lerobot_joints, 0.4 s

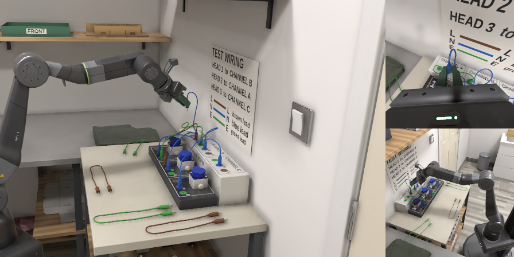R joints 25 29 51 14 51 154, 683 -314 242, 76 -14 -64, -10 -99 10, 12. Torso joints 258. Base. Camera -481 -1269 636, 75 59 -31, 63 -78 4
{"j1.pos": 25.1, "j2.pos": 28.8, "j3.pos": 51.2, "j4.pos": 14.4, "j5.pos": 51.4, "j6.pos": 153.7, "grip.pos": 11, "t1.pos": 257.8, "forward.pos": 0.0, "left.pos": 0.0, "turn_left.pos": 0.0}

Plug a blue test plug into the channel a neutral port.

{"j1.pos": 24.5, "j2.pos": 35.8, "j3.pos": 51.4, "j4.pos": 18.4, "j5.pos": 45.9, "j6.pos": 155.2, "grip.pos": 0, "t1.pos": 257.8, "forward.pos": -0.1, "left.pos": 0.0, "turn_left.pos": 0.0}
